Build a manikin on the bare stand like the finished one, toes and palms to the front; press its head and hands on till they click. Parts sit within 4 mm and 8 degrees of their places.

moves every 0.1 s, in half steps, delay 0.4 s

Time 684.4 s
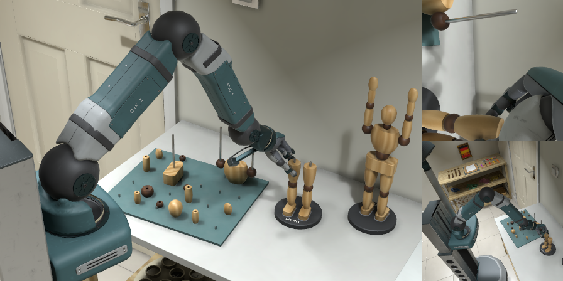C532 R547758630562578490516500599017t515524624i516567626m507545563e477640575

R496470502t500496500i500507500m500498507
R492456501502502502500t500499500m500498508
R492452503504502502500m499500506
R492458503504502502500m499501504
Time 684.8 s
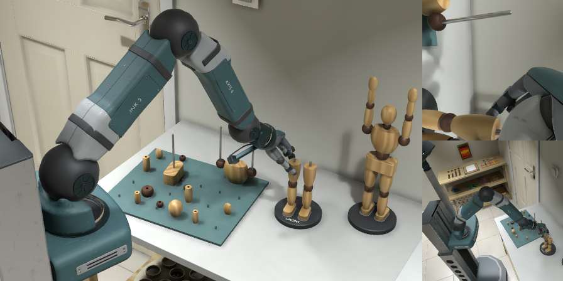C532 R547756630562578490516500599022t515521624i516570626m507545563e476639574

R496474502i500499500m500501503
R500490500500500502500
hold
R502500500
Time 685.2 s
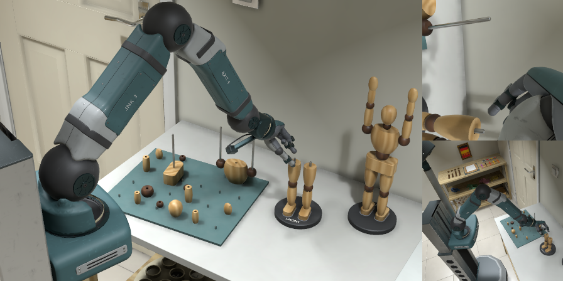C532 R546748631561578491516499599028t515517624i516577626m507543571e472634571

hold
Rt500497500i500505500m499500504
Rt500488501i502514501m499504522
Rt500478501i505524500m498527543
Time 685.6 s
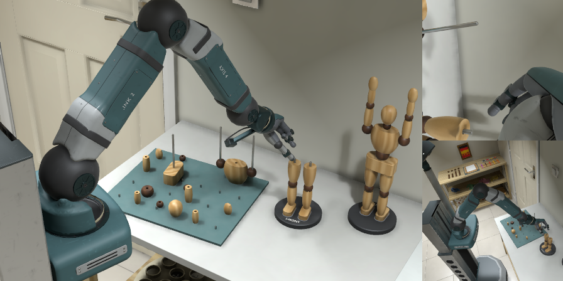C532 R545745631561579491517498599028t515517624i516576626m506544574e471632570

Rt500475498i506522498m500552544
Rt500482497i506515497m500555526
Rt500491498i504507498m502535507
Rm501517500
Rm501507500
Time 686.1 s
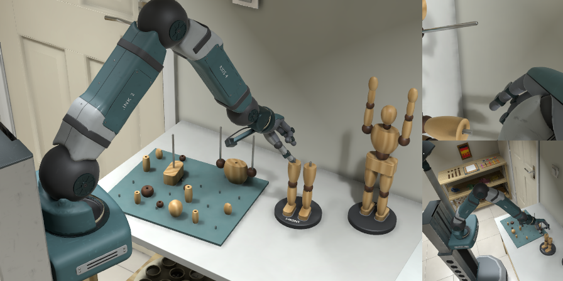C532 R545744631561579491517498599049t515505626i517591627m505548599e471632570

hold
R496500502t500505502i500492502m501493500
R481498507506504506500t500512502i500484502m500488500
R465496515513510513500i500486501m500489500
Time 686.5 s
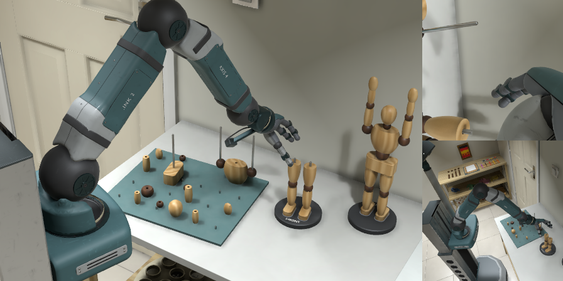C532 R545744631561579491517498599096t515488623i524606624m506603625e471632570

R448496522519512519500t500511500i500490499m500488500
R436498527520514524500i500491499m500488500
R432500529520516526500i500489500m500488500
R429502531520516528500t500504498i500487500m500488500
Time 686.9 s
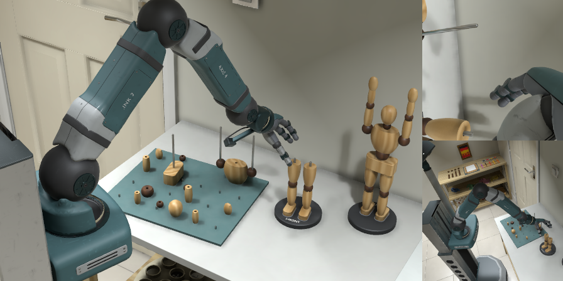C532 R544744632559580491518497598092t515492624i524598626m506599625e470632570

R429504531520516528500t500509500i500488500m500488500
R429504531520516528500t500512500i500493500m500489500
R429504531520516528500t500512500i500495500m500494500
R429504531520516528500t500511500i500497500m500496500
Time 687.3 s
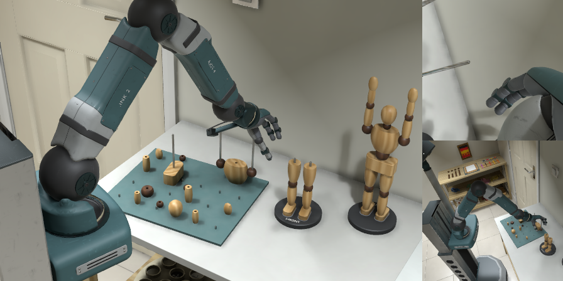C532 R531744637545589498529487595065t515504625i524583625m506584626e465629571

R427506530518516527500t500499500i500499500
R427506530518516529500t500503499i500496499m500497499
R427506532516516529500t500505500i500499500m500500499
R427506532516516529500t500505500m500501500
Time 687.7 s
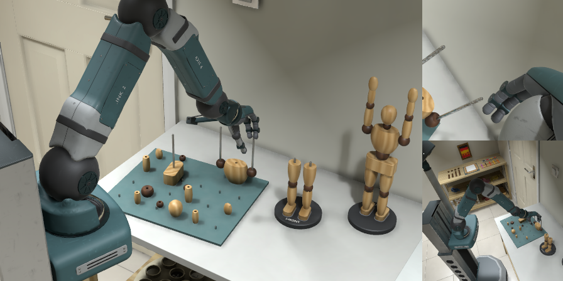C532 R516745643528596507543481588041t515515625i524572625m506571626e461628573

R425506532516516531500t500501500m500501500
R425506532516516531500t500504499i500498500m500498500
R425508530514516531500t500501500i501500500m500501500
R425510530512516531500t500505500i500498500m500498500
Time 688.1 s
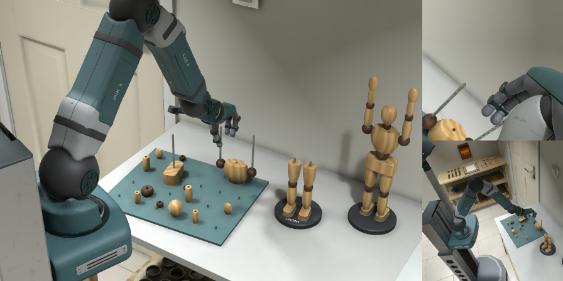C532 R501746650509598517557480580033t515520624i524568625m506568625e456627575

R425510530512516531500t500500501i500501500m500501500
R427510532512516531500
R438510527510514527500t500499500
R450510520506510521500
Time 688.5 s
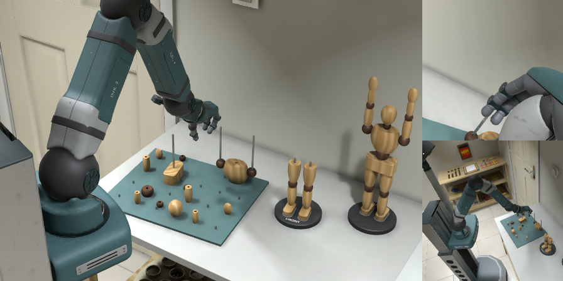C532 R485748657491596528570486571029t515524624i524568625m506568625e451627579

R471506512503506512500
R488502505
hold
hold
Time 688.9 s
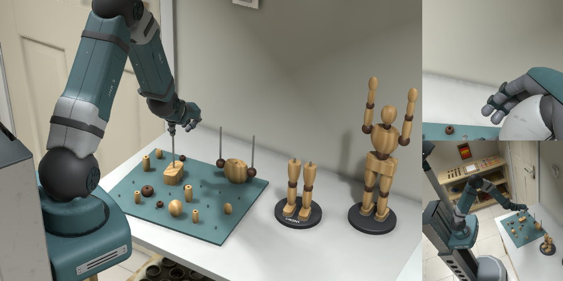C532 R471750663475589537579497562030t515524625i524569625m506569625e447629583

R500518500t500505500i500495500m500496500
R500538500
R500544502t500505500i500495500m500496500
R500538502t500501500i500499500
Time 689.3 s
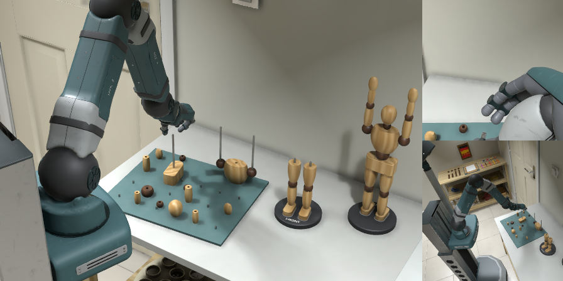C532 R467751665471587539580500559030t515525624i524569625m506569625e446630584

R500522500t500503499i500498500
Rt500502500m500497500
Rt500504499i500498499m500499499
Rt500508498i499496499m500496499
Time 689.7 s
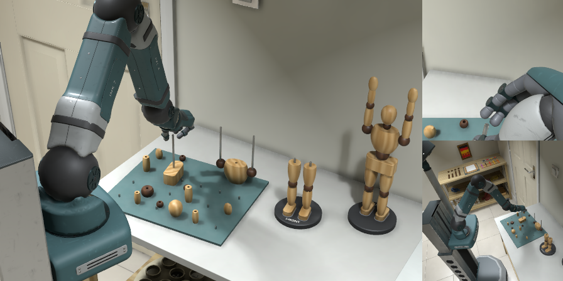C532 R467757665471587539580500560021t515529624i524564625m506565625e447634588

Rt500501500i500499500m500500501
Rt500500501i500498501m500498501
Rt499500502i500497501m500497501
Ri500496500m500495500
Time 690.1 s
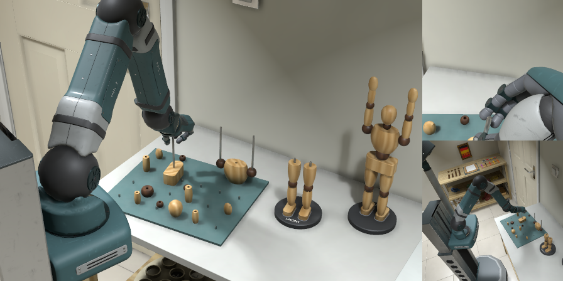C532 R467759665471587539580500560016t516532624i524562625m506563625e448636590

Rt500504500i500494500m500495500
Rt500506500i500494500m500495500
Rt500506500i500494500m500495500
Rt500505500m500495500
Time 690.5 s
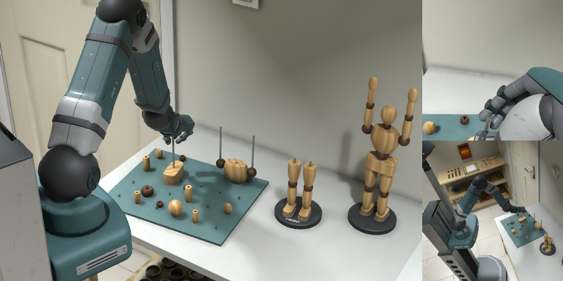C532 R467759665471587539580500560011t515534624i524560626m506561625e448636590

Rt500503499m500498499
Rt501506497i499497498m500498498
hold
Rt501508498i499496499m500496499
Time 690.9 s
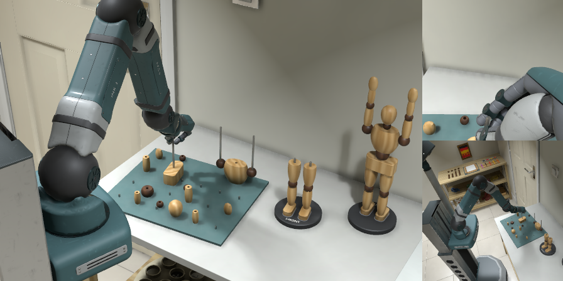C532 R467759665471587539580500560000t515539625i524553626m506555626e448636589

hold
hold
hold
hold
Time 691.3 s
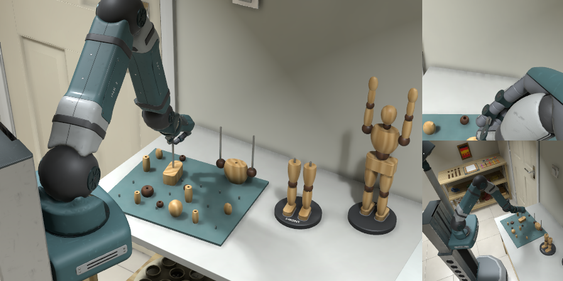C532 R467759665471587539580500560000t515540624i524552625m507555625e448636590

R500472500
R502444498
R509432491500502500500
R518438479500504500500
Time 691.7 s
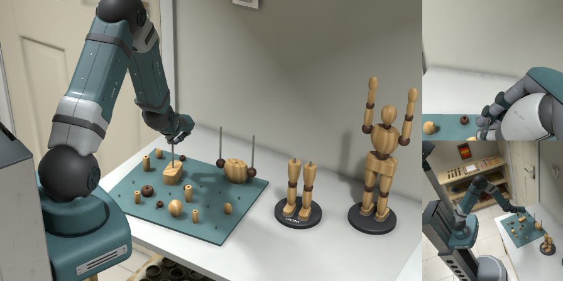C532 R467759665471587539580500560000t515540625i524552626m507554626e448636589

R539450459500510500500
R557462440500516500500
R570476427500520500500
R576488422500522500500
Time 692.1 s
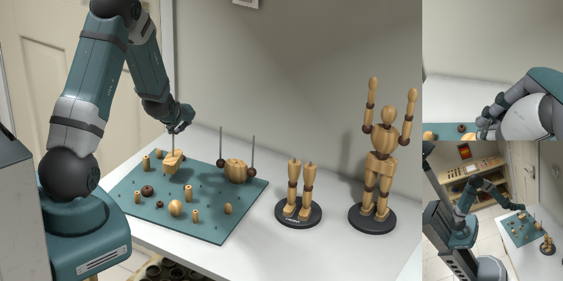C532 R468749664471587540581500559000t515540625i524551626m507554626e446630584

R578496420500524500500
R579502418500524500500
R579506418498524500500
R578510420498524500500
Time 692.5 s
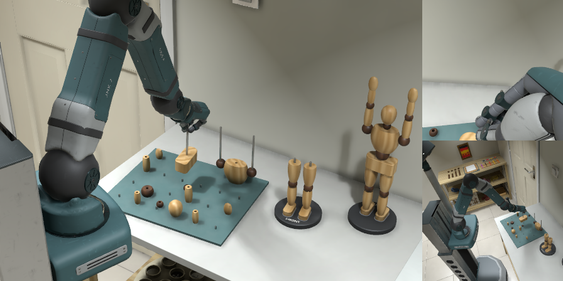C532 R480742652476587543587500549000t515540625i524551626m507554626e447623574

R579512418500526500500m499495497
R579512418500526500500
R579514418500526500500
R581518418498526498500
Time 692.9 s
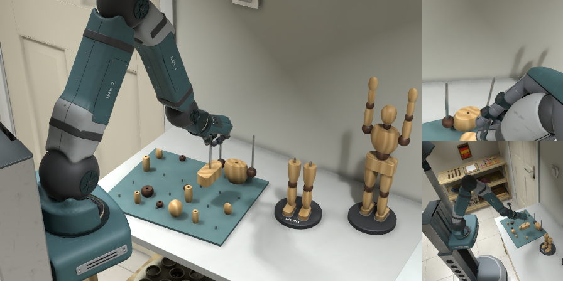C532 R496743635483587546594500533000t515540625i524551626m507554626e452620567

R579522418498524498500
R576522422498524500500
R568526429500522500500
R557528440500518498500
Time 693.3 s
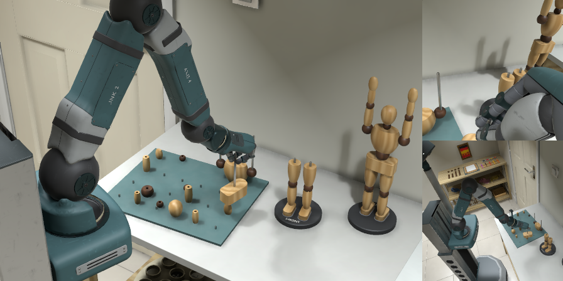C532 R511745619492587549599501515000t515540625i524551626m506554626e459621562

R539532457500512498500
R524530472500508500500
R513530485
R506530494
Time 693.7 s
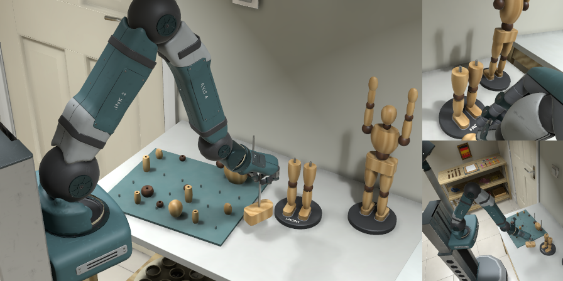C532 R526750605500587549600501499000t515540625i524551626m506554626e468624558

R502526498
R500520498
R500512498
R500508500
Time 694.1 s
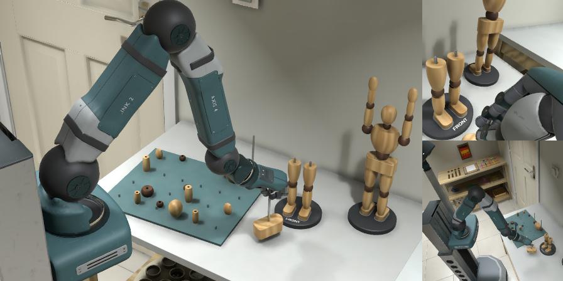C532 R530757600503587549600500494000t515540625i524551626m506554626e474629558

R500506500
R498506500500500500500
hold
hold
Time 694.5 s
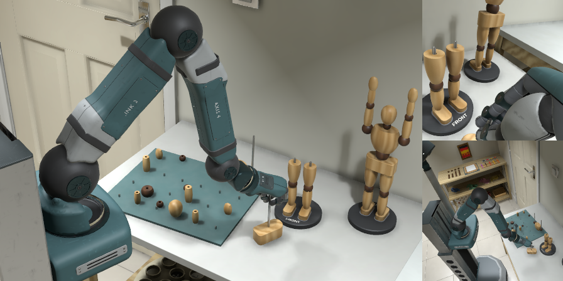C532 R530761600503587549600500494000t515540625i524551626m506554626e478632560

hold
R500506500t500504499i500499500m500498500
Rt499500500i500499500m500500501
Rt500498500i500502500m500502500
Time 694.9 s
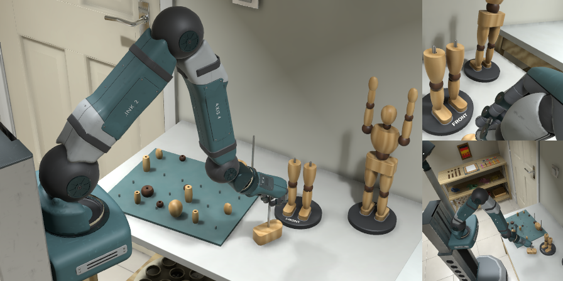C532 R530761600503587549600500494000t516540625i524551626m506554625e478633560

R498498500t500496500i500504500m500505500
Rt500491499i499512499m500511499
R500496500t500478498i500528498m500521500
R500484500i500524499
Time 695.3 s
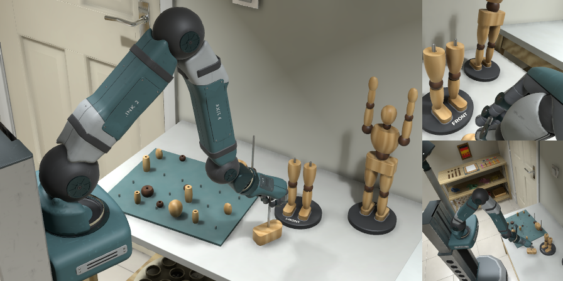C532 R530762600503587549600500494000t516539625i525552626m506554626e479633560

R500468500t500487499i500515499
R500454500t500497500i500503500
R500450500
R500466500
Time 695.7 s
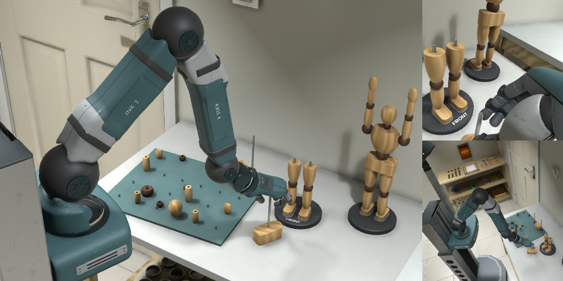C532 R530761600503587549600500494031t516524625i524569626m506570626e478633560

R500486500
hold
hold
hold
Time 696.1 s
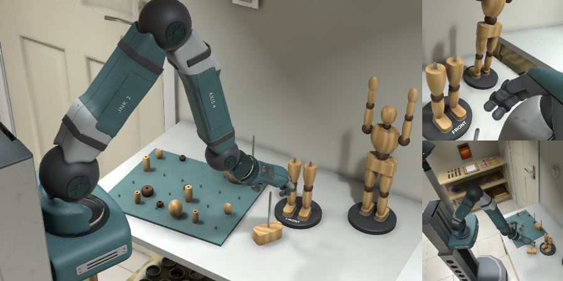C532 R530752600503587549600500494045t515517624i524577625m506576626e473627557

Rt499497501i499504501m500496498
Rt499488502i497514502m499482487
Rt500479500i495523500m499469468
Rt500476498i494523497m500474459
Rt500482497i494514496m501486468
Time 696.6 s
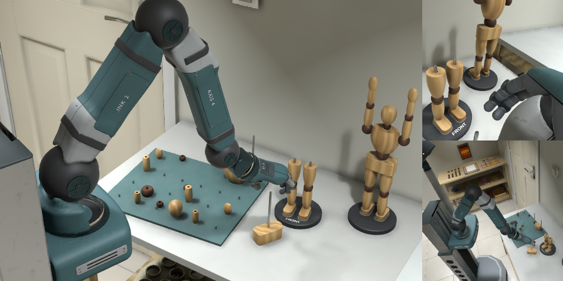C532 R530751600503587549600500494045t515517624i524577625m506576626e471625556

Rm501499483
Rm501499492
Rm500500495
hold
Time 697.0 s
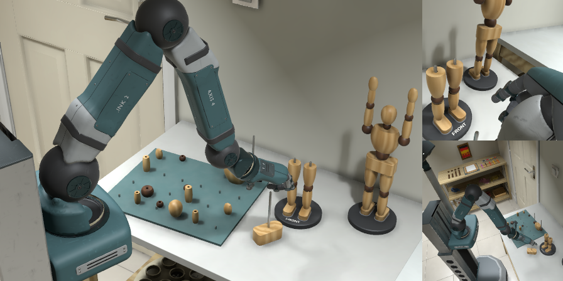C532 R530751600503587549600500494065t515493624i518602625m505545588e471626556

R496504498502502500500t501507501i500488502
R485518489508506499500t500512501i500481502
R473536480514512499500t500515501i500483501
R464554473520518500500t500513500i500487500
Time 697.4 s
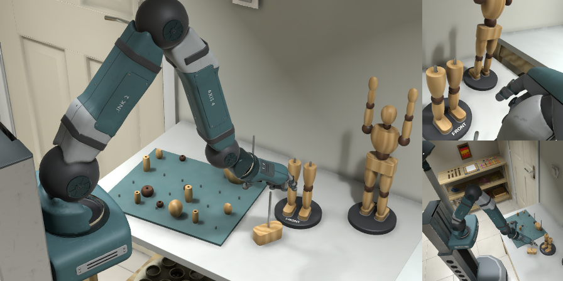C532 R530751600503587549600500494072t515488623i515605623m506544575e471626556

R462568471522518500500t500513500i500495500
R468582475520516500500t500511500i500494500
R477588482514510499500t500505500
R487580489508506499500t500504500
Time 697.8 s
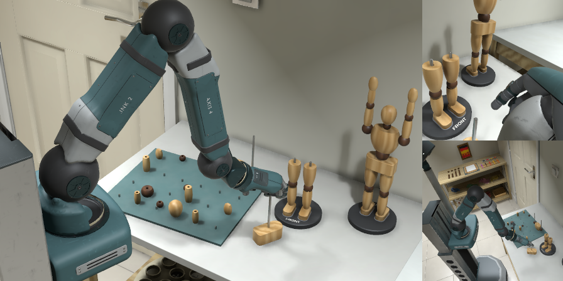C532 R527756597506584555599500488049t515501624i515587625m506544575e474628557

R494564496t500503500i500496500m500500499
R498536498t500502500i500499500
Rt500503500i500495500
Rt501500500i500501500
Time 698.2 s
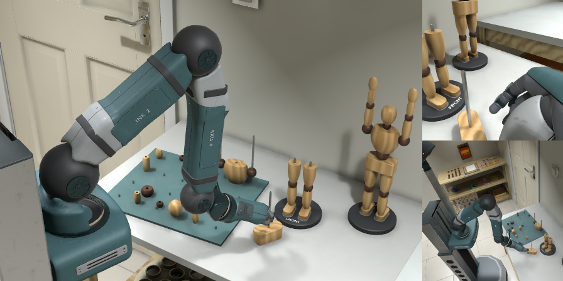C532 R521773593512576563598502479035t515512624i515580625m506544575e487644564

Rt500499500i500502500m500500501
R500506500t500499500
R500526500
R500542500
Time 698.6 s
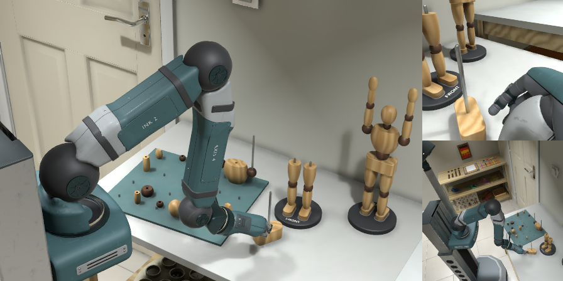C532 R520779593513576564598502478030t515515624i515576625m506544574e492653567

R500544502
R498532504
R491516511500496500500
R484504521500494500500
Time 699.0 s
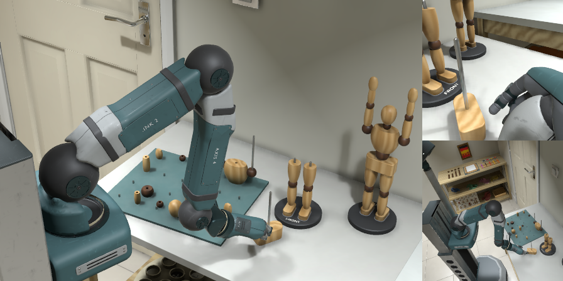C532 R520782593513576564598502478032t515514624i515579625m506544575e493655567

R482500529500492500500
R481500533500490500500
R485500535500490500500
R491500537500490500500
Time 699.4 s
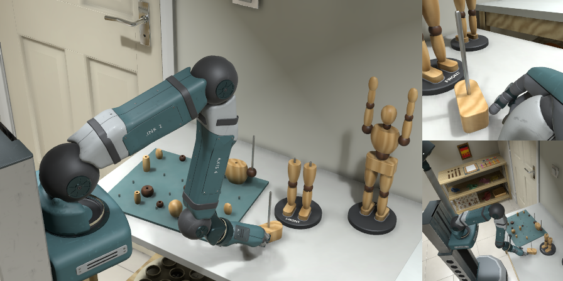C532 R519788594512576564598502480032t515514624i515579625m506544575e495663570

R495500536500492500500
R498498528500494500500
R495490508
R493478491500500500500
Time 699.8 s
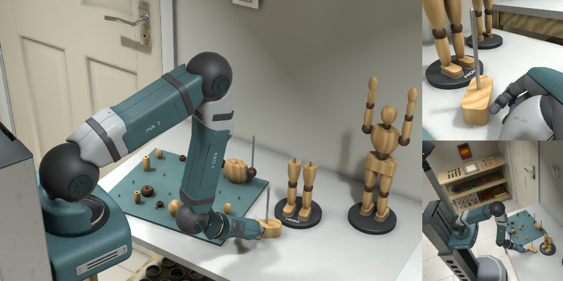C532 R516788601508576565599502486032t515514624i515579625m506544575e493663574

R495460490500502502500
R498448494
R498464498
R500486500
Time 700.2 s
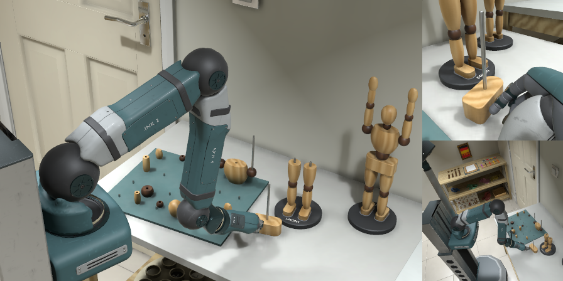C532 R515787605506576565599501490032t515514624i515579625m506544575e490661576

hold
hold
R535496493500506498500
R571494485500512498500
